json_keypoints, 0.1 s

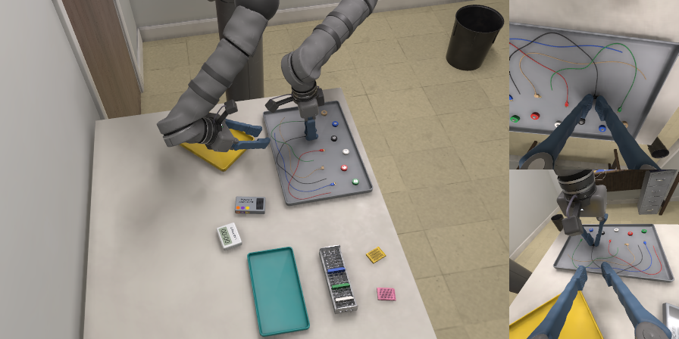R 490 -256 82, 11 81 -57, 99 -13 0, 30. L 516 -101 19, 7 14 -99, -89 46 0, 6. Camera 1207 -717 1061, -52 32 -80, 56 83 -3
{"right": {"points": [476.4, -353.5, 150.6, 464.9, -252.8, 81.7, 514.4, -259.4, 81.9]}, "left": {"points": [507.9, -117.2, 137.9, 504.8, -94.8, 19.3, 527.7, -106.6, 19.3]}}

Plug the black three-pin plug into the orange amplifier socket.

{"right": {"points": [479.6, -331.1, 150.7, 471.0, -230.8, 81.8, 514.6, -236.6, 81.9]}, "left": {"points": [509.5, -107.9, 149.0, 505.1, -95.4, 29.1, 527.1, -105.8, 29.7]}}
